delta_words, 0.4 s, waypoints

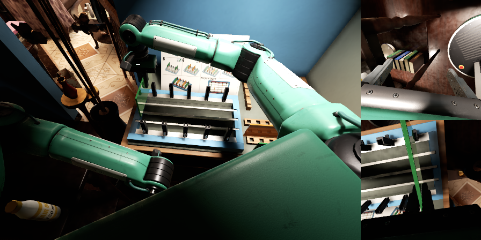R -143 483 502, -1 100 -7, -100 0 10, 6. L -157 622 123, -48 87 -3, 82 44 -36, 110. Base. Head -24 56. Camera 713, 0 83 56, 100 0 0

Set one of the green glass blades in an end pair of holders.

R down 58 near 1 tipaway 3 tipright 1 close 5 L right 0 B500500500 E500500
